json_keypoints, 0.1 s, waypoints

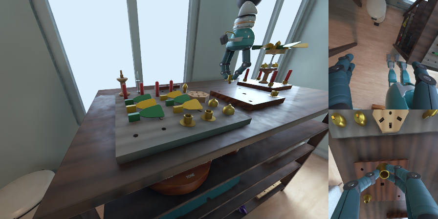R 389 -526 109, -1 0 -100, 97 -23 -1, 12, tips 0 -15 145, 12 13 147, -12 14 147. L 473 243 298, 0 0 -100, 0 -100 0, 126, tips 0 75 145, 12 -74 147, -12 -74 147. Base. Head -35 25. Camera 175 -53 169, 74 -52 -42, -57 -82 0
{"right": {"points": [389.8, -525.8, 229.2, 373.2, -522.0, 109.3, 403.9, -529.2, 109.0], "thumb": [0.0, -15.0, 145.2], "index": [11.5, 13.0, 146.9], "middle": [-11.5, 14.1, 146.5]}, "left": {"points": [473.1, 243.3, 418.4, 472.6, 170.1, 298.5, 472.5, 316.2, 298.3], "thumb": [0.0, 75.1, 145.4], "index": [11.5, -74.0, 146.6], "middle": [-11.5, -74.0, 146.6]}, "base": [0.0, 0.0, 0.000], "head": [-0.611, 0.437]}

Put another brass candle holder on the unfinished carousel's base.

{"right": {"points": [399.1, -605.0, 236.2, 388.4, -603.2, 116.3, 407.9, -607.7, 116.2], "thumb": [0.0, -2.4, 140.2], "index": [11.5, 2.0, 142.7], "middle": [-11.5, 4.7, 143.1]}, "left": {"points": [472.4, 243.3, 419.1, 472.5, 170.2, 299.2, 472.3, 316.3, 299.1]}, "base": [0.2, 0.2, 0.000], "head": [-0.609, 0.437]}
